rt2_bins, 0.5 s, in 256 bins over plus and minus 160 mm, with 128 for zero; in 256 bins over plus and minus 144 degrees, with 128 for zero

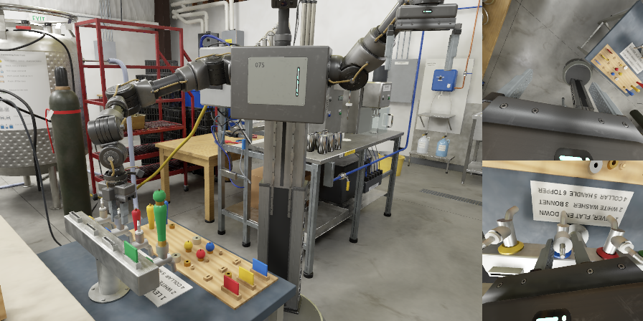R 542 -400 193, 0 0 -100, 13 99 0, 33. L 494 397 671, 0 0 -100, 0 -100 0, 110. Base. Camera 1350 267 655, -92 -30 -26, -31 95 1

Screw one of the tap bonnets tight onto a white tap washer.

0 128 128 128 128 128 104 254 128 128 128 128 128 128 0 128 128 128
